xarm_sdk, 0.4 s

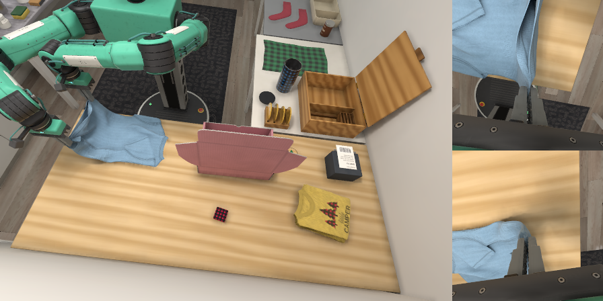R 660 -155 156, 0 7 -100, 0 -100 -7, 4. L 443 -157 155, 5 6 -100, -1 -100 -6, 4. Base. Camera 991 431 888, -46 1 -89, -10 99 7
right.set_servo_cartesian([660.0, -154.9, 156.0, -176.2, -0.3, 0.0])
right.set_gripper_position(33)
left.set_servo_cartesian([443.5, -156.6, 154.6, -176.3, -2.7, -0.5])
left.set_gripper_position(28)
base.move(0.0, 0.0, 0.0)

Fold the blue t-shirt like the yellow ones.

right.set_servo_cartesian([661.4, -199.5, 124.9, -174.6, -0.1, 0.0])
right.set_gripper_position(23)
left.set_servo_cartesian([444.6, -200.3, 123.9, -175.1, -2.8, -0.7])
left.set_gripper_position(27)
base.move(0.0, -0.2, 0.0)
